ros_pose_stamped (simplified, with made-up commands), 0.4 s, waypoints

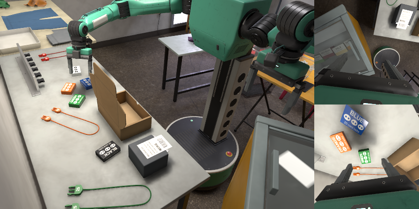R 742 -252 146, 16 20 -97, -76 65 1, 87. L 459 536 390, 0 0 -100, 0 -100 0, 110. Base. Camera 1004 778 744, -46 -64 -62, -83 55 5
right_pose: {position: {x: 0.7423, y: -0.2521, z: 0.1457}, orientation: {x: -0.415, y: 0.900, z: 0.059, w: 0.116}}
right_gripper: {position: 0.0870}
left_pose: {position: {x: 0.4587, y: 0.5361, z: 0.3898}, orientation: {x: 1.000, y: 0.000, z: -0.001, w: 0.000}}
left_gripper: {position: 0.1100}
base: {forward: 0.0000, left: 0.0000, turn_left: 0.000}

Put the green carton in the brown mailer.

right_pose: {position: {x: 0.7945, y: -0.2080, z: 0.0895}, orientation: {x: -0.412, y: 0.902, z: 0.058, w: 0.118}}
left_pose: {position: {x: 0.4594, y: 0.5367, z: 0.3892}, orientation: {x: 1.000, y: 0.000, z: 0.000, w: 0.000}}
base: {forward: -0.0001, left: 0.0000, turn_left: 0.000}
